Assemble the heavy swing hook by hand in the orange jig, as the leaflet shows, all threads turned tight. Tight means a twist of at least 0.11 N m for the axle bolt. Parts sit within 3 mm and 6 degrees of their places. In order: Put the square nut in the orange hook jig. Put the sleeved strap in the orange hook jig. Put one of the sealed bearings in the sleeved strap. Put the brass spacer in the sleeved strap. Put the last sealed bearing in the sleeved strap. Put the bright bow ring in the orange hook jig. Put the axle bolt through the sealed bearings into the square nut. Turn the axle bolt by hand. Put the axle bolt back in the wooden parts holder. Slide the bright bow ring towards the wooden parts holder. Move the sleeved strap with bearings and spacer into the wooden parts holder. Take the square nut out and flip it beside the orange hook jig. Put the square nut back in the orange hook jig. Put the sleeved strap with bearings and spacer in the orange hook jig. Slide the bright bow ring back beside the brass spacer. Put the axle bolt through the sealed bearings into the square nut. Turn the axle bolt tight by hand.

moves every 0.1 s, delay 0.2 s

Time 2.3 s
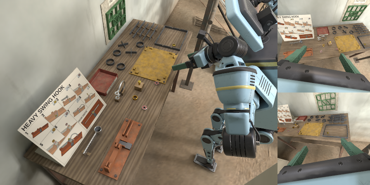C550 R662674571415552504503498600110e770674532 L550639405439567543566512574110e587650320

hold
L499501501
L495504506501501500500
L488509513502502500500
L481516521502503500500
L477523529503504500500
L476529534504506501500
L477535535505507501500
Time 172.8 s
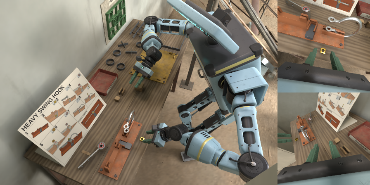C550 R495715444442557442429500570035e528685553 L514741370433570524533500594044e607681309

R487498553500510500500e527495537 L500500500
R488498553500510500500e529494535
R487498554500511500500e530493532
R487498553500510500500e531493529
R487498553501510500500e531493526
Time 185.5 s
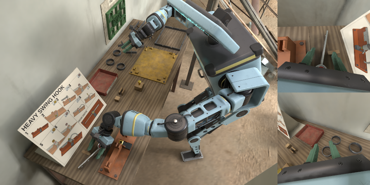C550 R477712518422557475469500595035e568677592 L448744346454573449425499566056e546689356

hold
hold
L500500501500501501460
L500500500500500500460
L500500500500500500460
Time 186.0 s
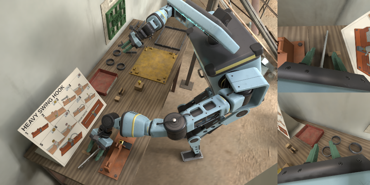C550 R477712518422557475469500595035e567677592 L447746345454573449425499566056e545690357

L500500501500500500461
hold
L500500500
hold
hold
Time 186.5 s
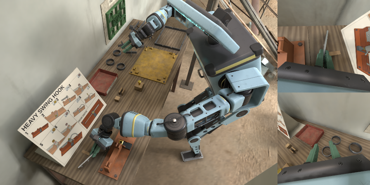C550 R477712518422557475469500595035e567677592 L447746345454573449425499567006e545690357

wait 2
L500495500
L500489500
L501478499
L504470500500499500500
L511461501500496501500
L520460502500493501500
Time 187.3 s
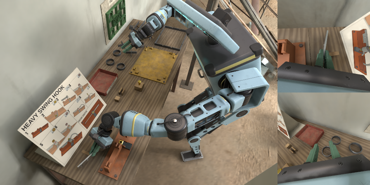C550 R477712518422557475469500595035e567677592 L447742346454573449425499567006e546688355

L532466502499489500500
L541476504499486500500e510486481
R500500500 L544486505499485501500e511491482
L543492504499485500500
L536500503499488500500
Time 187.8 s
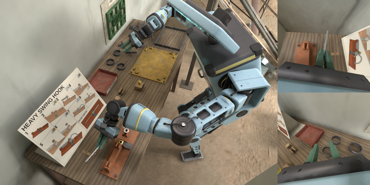C550 R477712518422557475469500595035e568677592 L460724347461572442416499554006e550679345

L526506503499491500500
L515510502
L505510501500498500500
L501506500
hold
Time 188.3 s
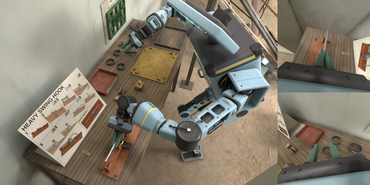C550 R477712518422557475469500595035e567677592 L477724349472571435407499538006e554680340

hold
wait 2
L500502500
L500504501500499499500
L500507501
L500508501500500499500
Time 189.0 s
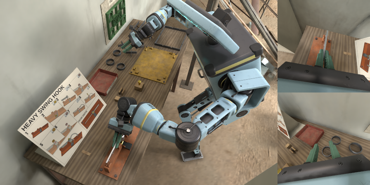C550 R477712518422557475469500595035e567677592 L477727349473571435407499537006e554681340

L500508501
L500507501
L500508501
L500509501
L501508500
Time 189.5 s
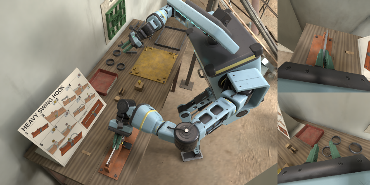C550 R477712518422557475469500595035e567677592 L477731349474571434407500537006e553683341

L501505500
L500502498
L499500497
hold
hold
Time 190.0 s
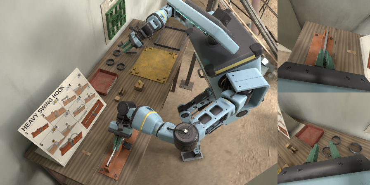C550 R477712518422557475469500595035e567677592 L476735349474571434407500537006e553685342

hold
L501500500500500500520
hold
L500500501
hold
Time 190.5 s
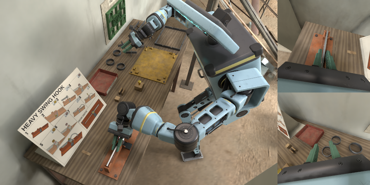C550 R477712518422557475469500595035e567677592 L476735348474571434407500537021e553685342

hold
hold
L501495501500500500510
L502488503
L504478509
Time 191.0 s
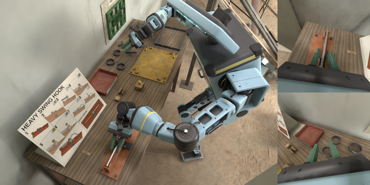C550 R477712518422557475469500595035e567677592 L476735348474571434407500537026e553685342

L507473518e497485502
L512477532e492478508
L517485543e489474513
L519491548499500500500e486473520
L520494549e484472527
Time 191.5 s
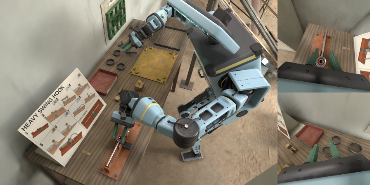C550 R477712518422557475469500595035e567677592 L481723360474571435407500537036e552678343

L520495548499499500500e485471530
L518496545e487473531
L515496539e490473530
L512497531500500500500e493476527
Re500498500 L508502518e496486519
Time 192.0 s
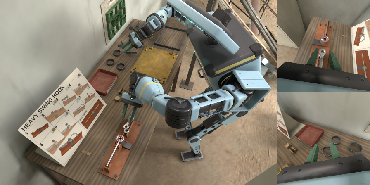C550 R477712518422557475469500595035e567677592 L491720386474570434407500537036e544663357

L503506508e498495509
L501506501e499500503
hold
hold
hold
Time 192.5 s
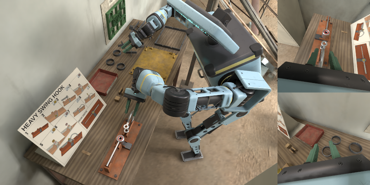C550 R477712518422557475469500595035e567677592 L494721393474570433407500537036e542656366

hold
L499503499
L498507497
L497513494
L497517492
L497517492
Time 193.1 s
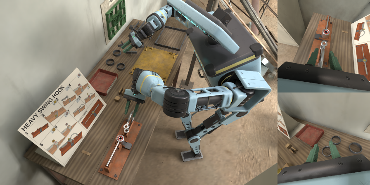C550 R477712518422557475469500595035e567677592 L493723392473570434407500537036e542657365

L497515493
L498512494
L498508496
L499504498
hold
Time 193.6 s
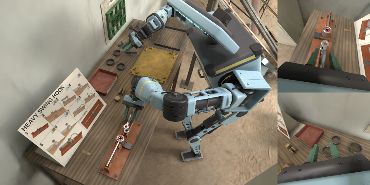C550 R477712518422557475469500595035e567677592 L492731388474570433407500537036e541662364

hold
L500500500500500500464
hold
hold
hold
hold
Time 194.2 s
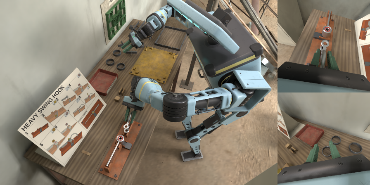C550 R477712518422557475469500595035e567677592 L491732387474570433407500537016e541663364

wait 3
L499499498
L498499496
L497499491
L496498488
L494498485
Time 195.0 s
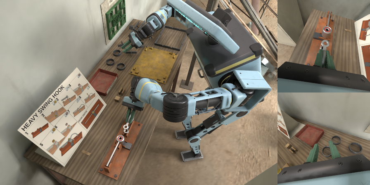C550 R477712518422557475469500595035e567677592 L491732387474570433407500537010e541663363

L492499482
L493500483
L494500485
L495499487
L495499488
